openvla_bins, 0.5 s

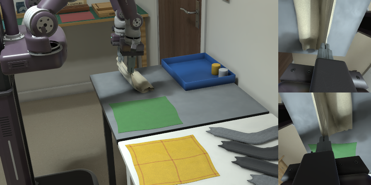R -38 -102 1723, -7 90 44, 96 -5 26, 2. L -87 -161 1879, -5 93 37, -97 5 -25, 2. Base. Camera 766, -5 -90 -43

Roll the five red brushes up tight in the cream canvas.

151 114 129 131 132 119 1 149 116 128 130 132 120 0 128 128 128
